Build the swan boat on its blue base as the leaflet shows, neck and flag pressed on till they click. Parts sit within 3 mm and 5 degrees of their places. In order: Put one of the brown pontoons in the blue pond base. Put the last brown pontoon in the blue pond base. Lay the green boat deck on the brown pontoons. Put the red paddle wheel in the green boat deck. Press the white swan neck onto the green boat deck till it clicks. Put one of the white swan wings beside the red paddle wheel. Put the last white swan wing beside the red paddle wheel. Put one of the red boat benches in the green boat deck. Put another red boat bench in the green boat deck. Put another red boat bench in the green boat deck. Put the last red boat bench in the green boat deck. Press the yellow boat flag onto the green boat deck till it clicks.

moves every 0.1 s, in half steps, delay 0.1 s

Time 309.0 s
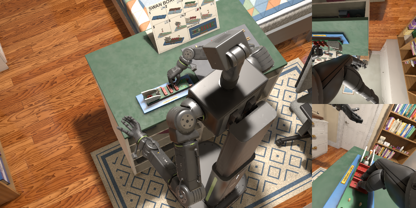C563 R513946507501593462405488469000t513532604i514543606m506538552r491536547l482535543e600884515 L447905432415472546487428432081t513510603i518411604m503410605r489410602l476412586e524874342

R503514500
R501502498
hold
hold
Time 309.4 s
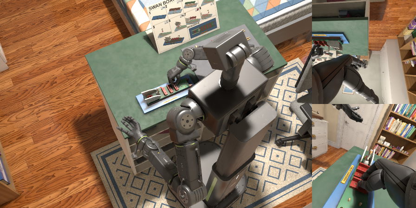C563 R513946507501593462405488470000t513532604i514544606m506538552r491536547l482535543e600884514 L447904432415472546487428432081t513510603i518411604m503410605r489410602l476412586e525874342

hold
R503508500
hold
hold
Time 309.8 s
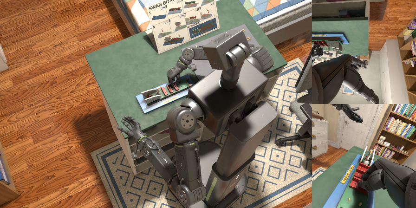C563 R513947507501593462405488470000t513532604i514544606m506538552r491536547l482535543e600884514 L447905432415472546487428432081t513510603i518411604m503410605r489410602l476412586e524874342

hold
hold
hold
hold
